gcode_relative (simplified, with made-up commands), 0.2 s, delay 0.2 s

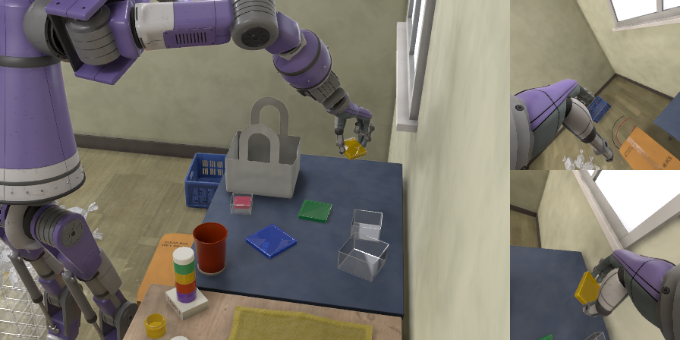R 458 -603 164, -4 -13 -99, 87 -49 3, 52, tips 15 11 124, 24 78 126, 7 76 125, -10 44 55. L 517 -67 351, 0 0 -100, -100 0 0, 96, tips 15 12 123, 21 -106 124, 4 -106 125, -13 -107 122. Camera -906 -1020 958, 76 39 -53, 46 -89 0

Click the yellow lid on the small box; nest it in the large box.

T1 G91 G1 X-44.3 Y9.1 Z-4.8 A-1.5 B-0.1 C-4.0 S36.9
T2 G91 G1 X0.0 Y-0.1 Z0.0
